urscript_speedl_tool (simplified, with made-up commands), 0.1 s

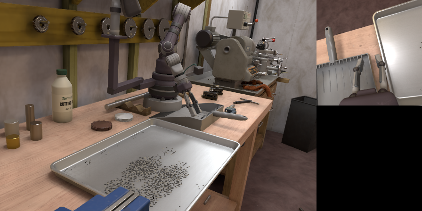R 150 276 877, 48 84 -27, -50 0 -86, 32. Camera 353, 2 29 96, 100 -8 0

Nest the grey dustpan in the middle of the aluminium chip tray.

speedl(in_tool([-0.021, -0.004, -0.002, 0.00, 0.00, 0.00]), a=5)
rq_move(166)
